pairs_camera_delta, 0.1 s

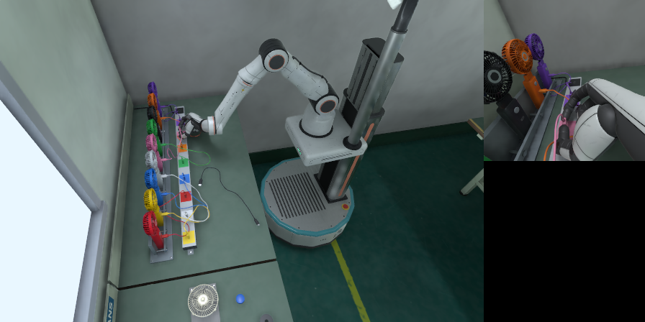R -333 -152 1547, -72 48 50, -7 -76 65, 0, tips 24 52 153, 29 83 156, 9 64 89, -15 61 79, -31 59 72. Base. Camera 1137, -1 -64 -77

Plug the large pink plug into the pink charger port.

position x=+1 y=+1 z=-1 rotation rx=-1.0 ry=+1.5 rz=-0.6 grip=-1 thumb thumb_x=+2 thumb_y=+16 thumb_z=-7 index index_x=+0 index_y=-16 index_z=-9 middle middle_x=+0 middle_y=+0 middle_z=+0 ring ring_x=+0 ring_y=+0 ring_z=+0 little little_x=+1 little_y=-1 little_z=+1 | base forward=+0 left=+0 turn_left=+0.0
